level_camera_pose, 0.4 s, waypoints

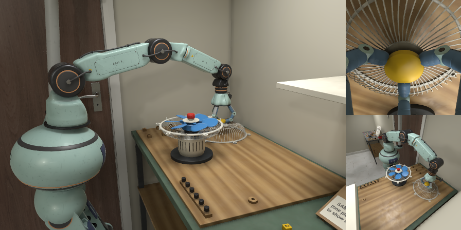R 221 420 1354, -1 100 -2, 38 -1 -93, 42, tips 0 -29 134, 25 16 132, -25 16 132. Base. Camera 494, -1 27 96, 100 3 0
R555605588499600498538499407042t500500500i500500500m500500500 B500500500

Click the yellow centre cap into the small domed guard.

R555607589498600499538500407027t500515493i478489488m520490489
